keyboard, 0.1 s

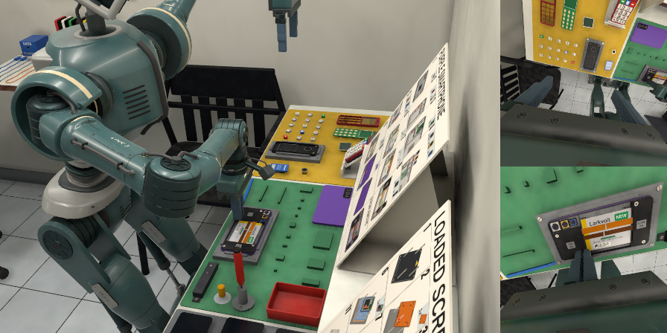R -75 727 1011, 0 100 0, -29 0 -96, 3. L 70 439 1369, 0 100 0, -29 0 -96, 110. Base. Camera 759, -3 51 86, 100 7 0

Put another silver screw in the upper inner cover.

R> z15
